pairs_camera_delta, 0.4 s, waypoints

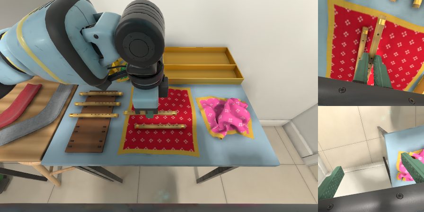R 364 40 214, 0 58 81, -100 0 0, 110. L -25 14 367, 0 58 82, 0 -82 58, 11. Base. Head 0 54. Camera 364, 0 -58 -81

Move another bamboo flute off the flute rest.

R: position x=+0 y=+0 z=+0 | L: position x=+27 y=+9 z=+21 rotation rx=+0.0 ry=+0.4 rz=-0.3 grip=-3
